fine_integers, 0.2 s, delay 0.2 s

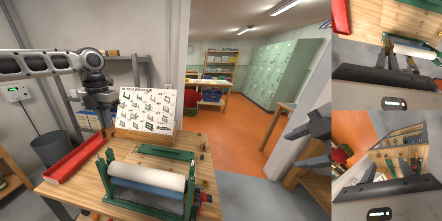R 339 -341 328, 48 0 -88, -84 30 -46, 62. L 478 205 327, 0 1 -100, -26 -97 -1, 10. Base. Head -1 25. Camera 132 -2 536, 91 -2 -42, -2 -100 0
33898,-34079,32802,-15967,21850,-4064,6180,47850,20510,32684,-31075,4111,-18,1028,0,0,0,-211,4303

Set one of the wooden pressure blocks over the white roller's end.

33934,-34053,32793,-15970,21851,-4068,6180,47576,20252,31560,-31205,3852,104,28,2,-6,-2,-216,4303
